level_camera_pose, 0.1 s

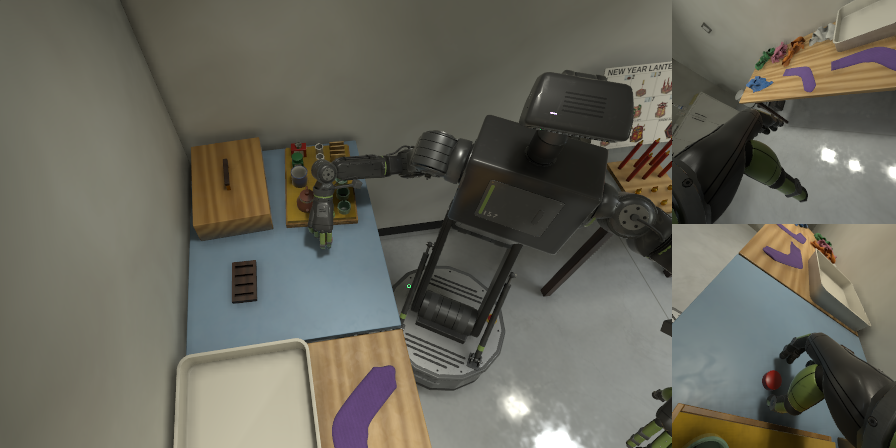R -29 1195 733, 1 100 1, -8 1 -100, 60, tips 15 9 124, 23 84 125, 6 84 125, -10 40 66, -22 39 60. L 591 892 135, 1 100 0, 66 -1 76, 96, tips 15 12 123, 21 -106 124, 4 -106 125, -13 -107 122, -28 -104 102. Base. Camera 1236, 0 84 54, 100 0 0
R493799433501600501492501400060t500500500i500500500m500500500r500500500l500500500 L648723284501600500566499576096t500500500i500500500m500500500r500500500l500500500 B500500500

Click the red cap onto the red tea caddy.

R493800433500600501491501400060i500501500r500500499l501500500 L648723284501600500565499576096
